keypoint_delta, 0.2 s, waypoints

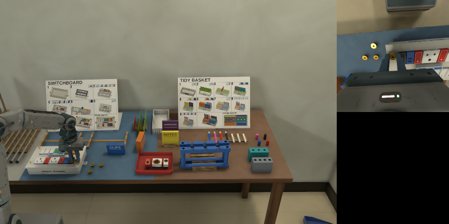R -478 992 1141, 0 100 0, -100 0 1, 19. Base. Camera 1064, -1 54 84, 100 2 0

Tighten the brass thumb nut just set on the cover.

R499498500509500521492501477 B500500500
